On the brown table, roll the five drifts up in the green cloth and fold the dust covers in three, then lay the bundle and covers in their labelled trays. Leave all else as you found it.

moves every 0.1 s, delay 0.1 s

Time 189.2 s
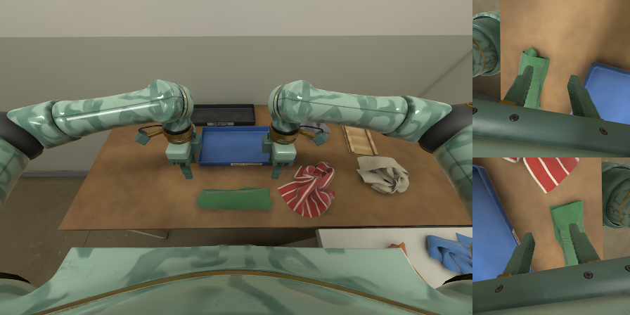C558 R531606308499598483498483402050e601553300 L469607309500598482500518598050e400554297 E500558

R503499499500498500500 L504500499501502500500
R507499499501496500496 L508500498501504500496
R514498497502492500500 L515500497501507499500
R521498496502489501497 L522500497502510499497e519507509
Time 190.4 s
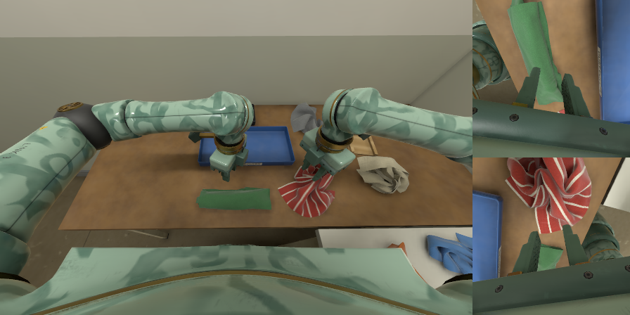C558 R559604303502600492549492413033e622553281 L500607305497600492547508588032e427559307 E500558

R530498494503483501500 L534501495503515498500
R529499494503483501497 L533501496503515498497
R527500495502483501500 L532502496503515498500
R526502496502484501500 L531504496503515498500
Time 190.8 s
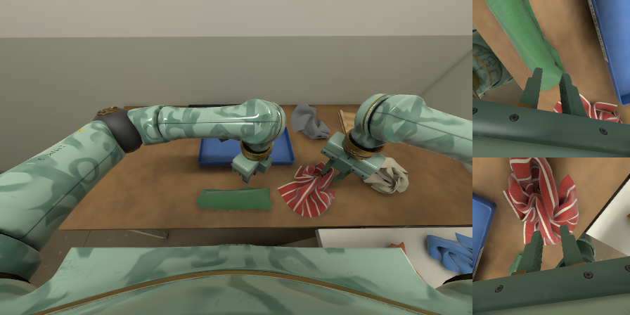C558 R572603301502600497570497429026e632551267 L515608303498600497566504575026e442562308 E500558

R525506496502484501500 L531508497502516498500e530515492
R524510496502485501500 L532511497502516498500e530518489
R521517497501486501500 L531516497501516499500e529518486
R518522498500486500500 L529519498500517499497
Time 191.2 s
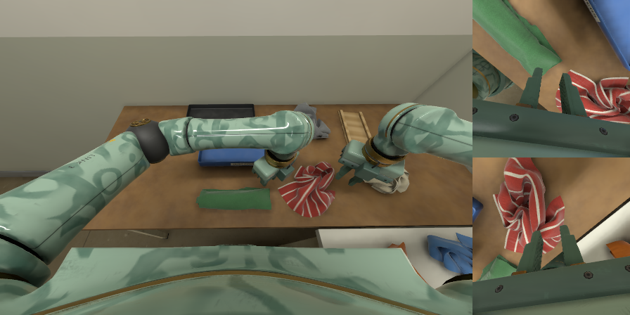C558 R583607300501600500585500447026e638547255 L530612301500600500583500556026e456567304 E500558

R514523498500488500500 L524520499500515499500
R510520499500490500500 L519518500501512499500
R507514499500493500500 L513512500501508499500
R504509499500496500500 L508507500501505500500
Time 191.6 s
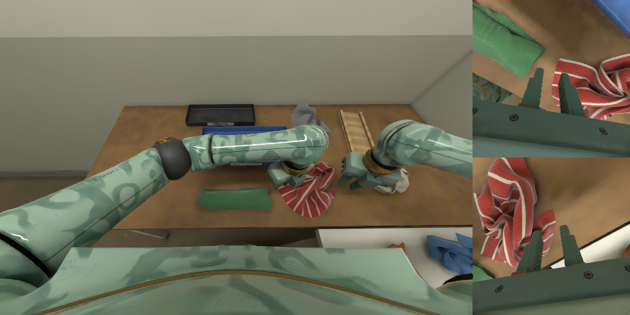C558 R589616299501600500593499463026e639547250 L540620301500600500593500538023e467574298 E500558

L503504500
L501501500500501499500
hold
hold
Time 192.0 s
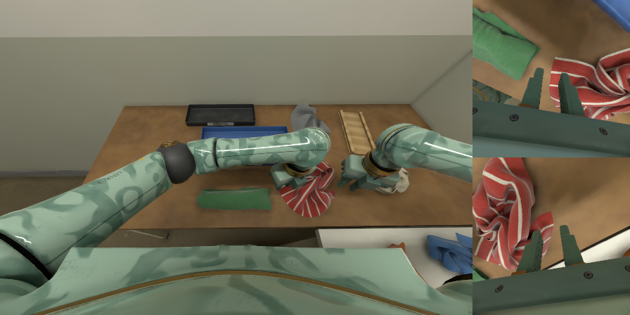C558 R589618299501600500594499465026e639547250 L541622301500600500594500534023e469575296 E500558

R500504499 L500502499
R500509499500500500497 L501506499
R499516499 L503512500
R499522499500501500500 L503516500500501500500
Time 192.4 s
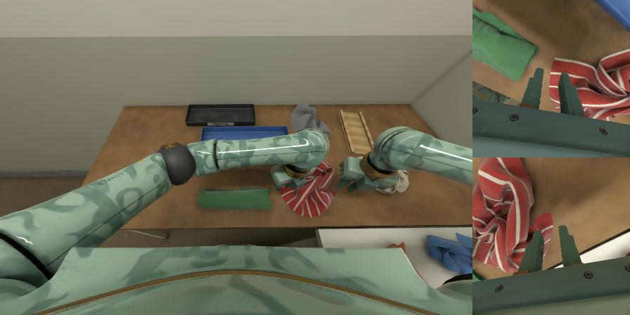C558 R589621299501600500594499465023e639548250 L542623301500600500594500534023e469575295 E500558

R499523499 L503517500
R499519499 L502516500
R500515499 L501514499
R500512499 L500511499
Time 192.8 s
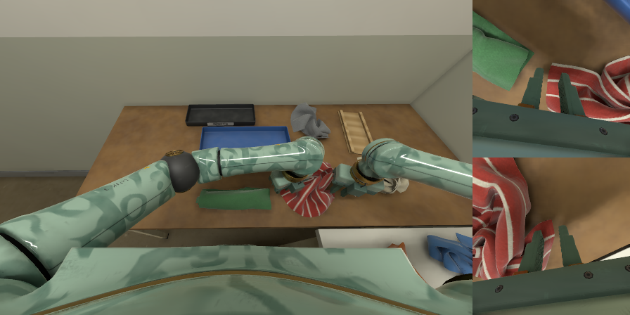C558 R589631299500600500593499464023e637552251 L543631301500600500594500534023e471579292 E500558

R500508499 L500508500
R500505500 L500505500
hold
hold
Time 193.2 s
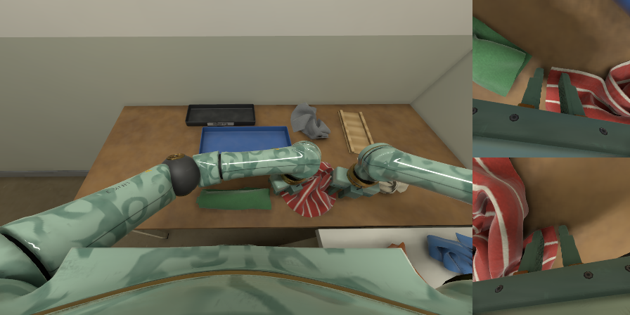C558 R589634299500600500593499464023e637554251 L543634301500600500594500534023e471580291 E500558

hold
R499499499500501500500
R499500499
R500501500 L500501500
R500502500 L500502500
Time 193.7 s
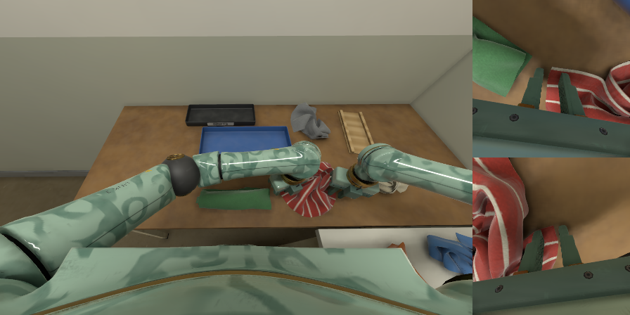C558 R589634299500600500593499463023e637554251 L543634301500600500594500534023e471580291 E500558

R500502500 L500502499
L500502499
hold
hold
R500502500500500500494 L500502500500500501493
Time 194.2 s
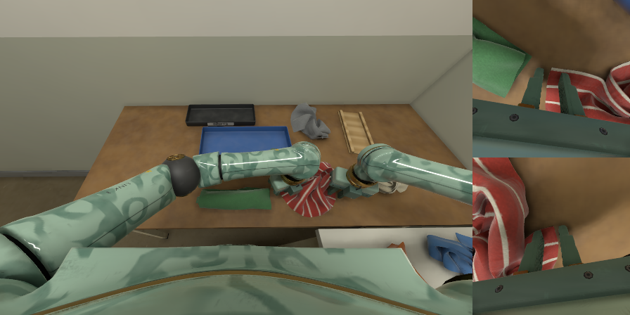C558 R589635299500600500593500463023e637554252 L543635301500600500594500534023e471581291 E500558

R499502500 L501502500
R498501500500500500494 L502502500499500500488
R497502500 L502502501
R498502501500500500497 L502502501500500500497
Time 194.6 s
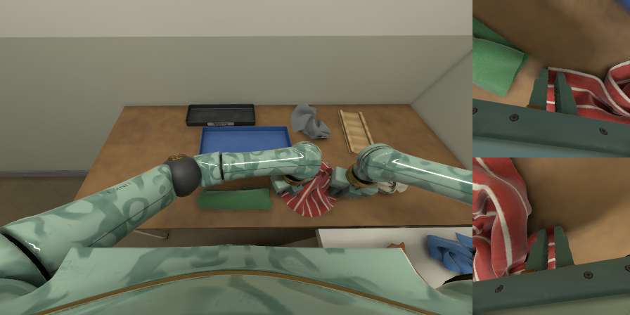C558 R589635299500600500593500463011e637555252 L544635301500600500594500534011e472580291 E500558

R498502501 L502502501
R498502501500500500495 L502502501500500500495
R497502501 L502502501
L501502501
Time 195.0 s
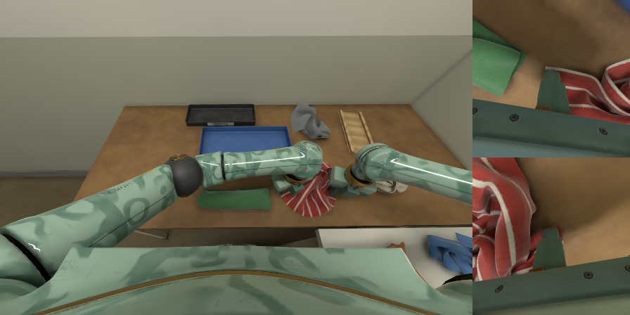C558 R588635300500600500593500463000e637555253 L545635302500600500594500533000e473580291 E500558

hold
hold
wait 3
R499496500 L500496500
R499490500499500500528 L501491500500500500531
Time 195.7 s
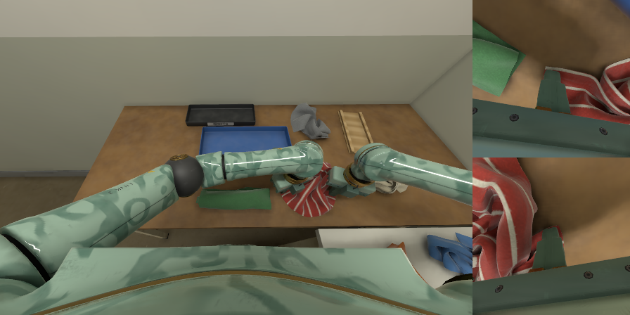C558 R587635300500600500593500463000e636556253 L545635302500600500594500533000e473580291 E500558

R498489501 L503489501
R497491502 L504491502
R496497503 L504498503
R496503502 L504504502
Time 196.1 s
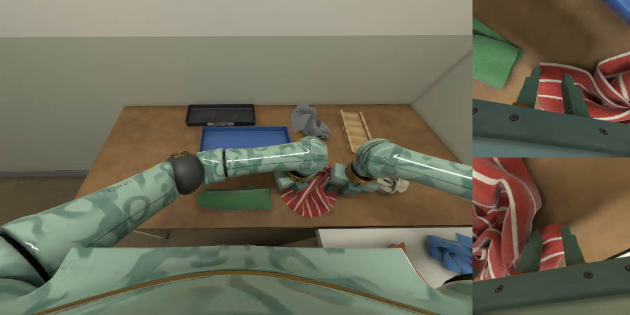C558 R586631300500600500593500464028e636555253 L546631302500600500594500533031e474578291 E500558

R498507501 L502507501
R499508500 L501508500
R500507499 L500507500
R500505499 L500504500
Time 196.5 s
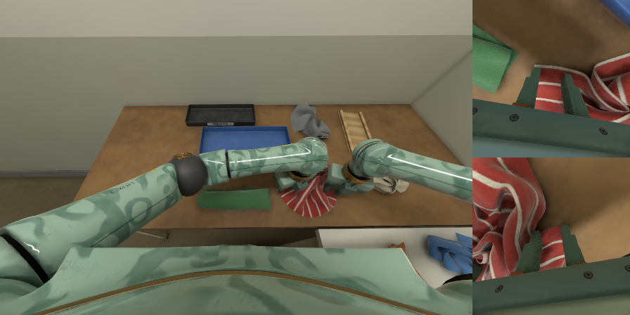C558 R585633301500600499593500463028e635557254 L547634303500600500594500533031e475578290 E500558

L500502499
hold
hold
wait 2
R500501500 L500502500
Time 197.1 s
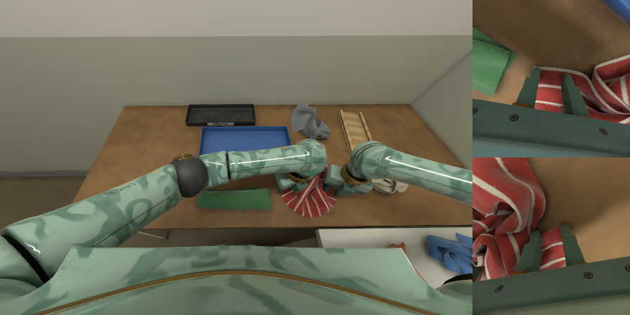C558 R585634301500600500593500463028e635557254 L547635303500600500594500533031e476579290 E500558

R500502500
R500503500
L500503500
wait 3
R500503500500500502500
R499503500500500502495 L500503500500500500494
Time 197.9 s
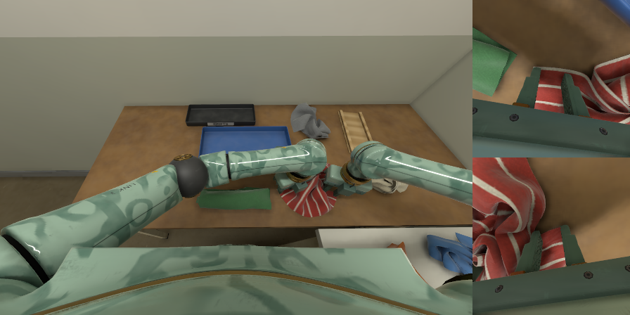C558 R585635301499600500593501464028e636557254 L548635303500600500594500533031e476579290 E500558

R499503500 L501503500
R498503501500500500490 L502502501500499500494
R497503501 L503503501
R497503501500500500493 L503503501500500500493
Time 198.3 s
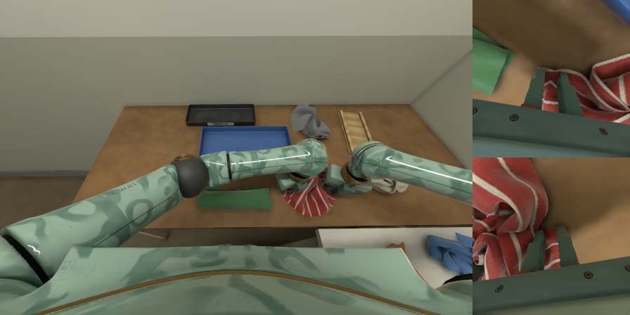C558 R585635301498600500593502464018e636557254 L548635303501600500594499534019e476579290 E500558

R497503501 L502503501
R497503501500500501496 L502503502500500500496
R497503501 L503503502
R497503501 L502503502500500500495
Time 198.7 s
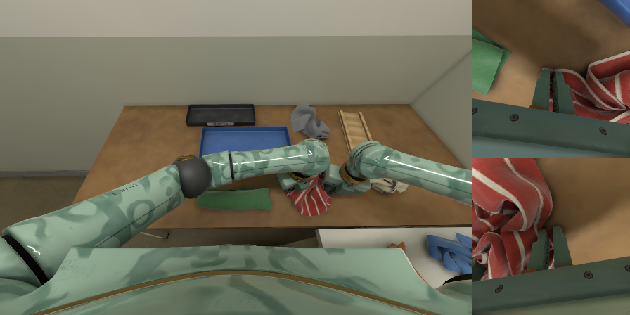C558 R584635302498600501593502464008e635558255 L549635304501600500594499534006e478578289 E500558

R497503501 L502503501
R497503501 L502503501
hold
hold
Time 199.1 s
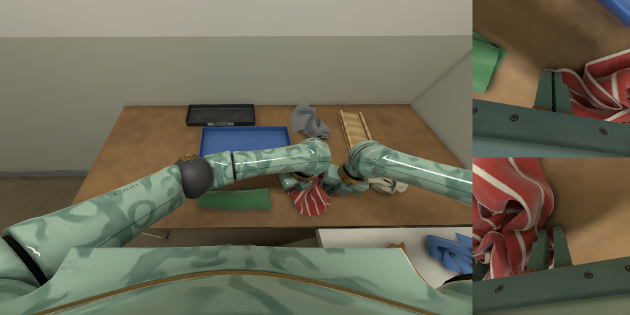C558 R583635302498600500593502464008e635558255 L550635304501600500594499533002e479578289 E500558

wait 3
R500501500500500500503
R500502500500500500495
R500503500500500500494
R499502500500500500495
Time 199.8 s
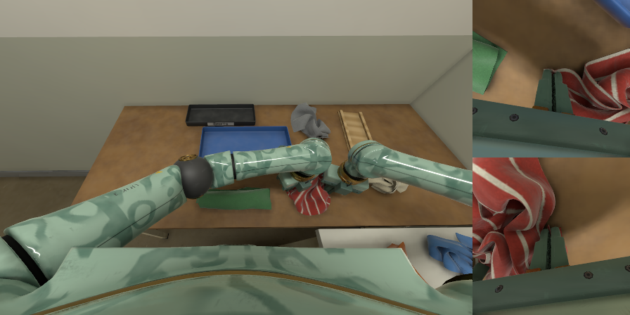C558 R583634302498600501593502464002e635558255 L550635304501600500594499533002e479578289 E500558

hold
R500502500
hold
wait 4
R500499500499502500500 L499499501500498500500
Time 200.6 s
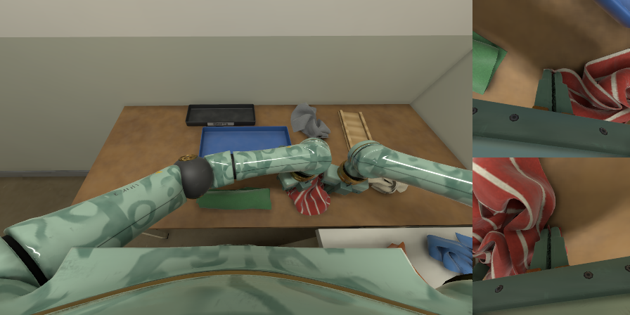C558 R583635302498600501593502464002e635558255 L550635304501600500594499533002e479578289 E500558

R501495501499504500500 L498495502500496500500
R501487503500507500500 L496487502500492500500
R501479503500510499500 L495480502500489500500
R501474503500513499500 L494475502500487500500
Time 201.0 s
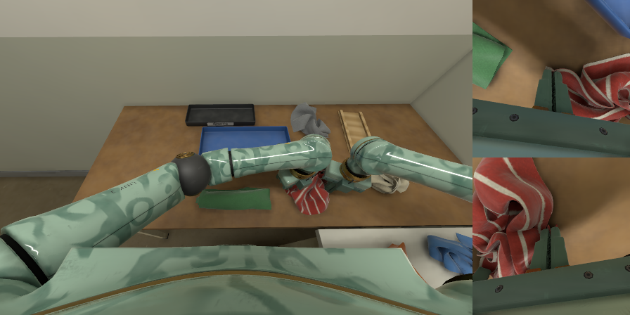C558 R583631303498600500590502456002e635557255 L549631305501600501591499542002e477577290 E500558

R502472504500514499500 L493471504500485501500
R502470505499515499500 L492470504499484501500
R502469506499515500500 L491470504500484500500
R501470506501515500500 L490470504501485500500
